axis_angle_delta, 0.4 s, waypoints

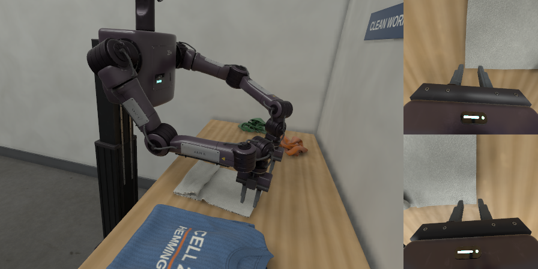R 546 -101 854, -5 0 -100, 100 -5 -5, 34. L 565 153 854, -5 0 -100, -100 6 5, 34. Base. Camera 630 -850 1372, -33 88 -36, 93 37 7

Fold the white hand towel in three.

right position: 0.1 -0.2 -3.7; rotation: -0.11 0.03 -0.99 1.9
left position: 0.0 -0.2 -3.5; rotation: -0.05 -0.04 1.00 2.7
base: 0.0 0.0 0.0
